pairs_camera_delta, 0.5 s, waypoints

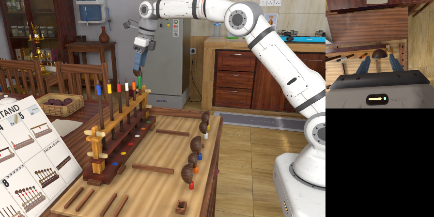R -96 -179 1144, -22 87 44, 28 -37 89, 56. Base. Camera 542, -1 -93 -36

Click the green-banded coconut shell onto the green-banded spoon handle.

position x=-6 y=-18 z=-4 rotation rx=-2.4 ry=+1.3 rz=-4.7 grip=-44 | base forward=+0 left=+0 turn_left=+0.1
